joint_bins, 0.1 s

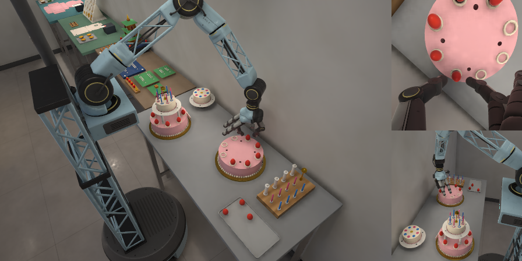R joints 3 58 -30 98 -136 -39 -19, 673 -279 128, -3 3 -100, -77 63 4, 41, tips 0 -33 176, 30 124 157, 0 31 178, -30 124 158. Torso joints 766. Camera 21 -992 1075, 32 65 -69, 86 -50 -8

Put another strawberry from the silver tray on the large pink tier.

131 125 127 131 127 128 124 70 128 128 128 128 128 128 128 128 128 128 128 128 128
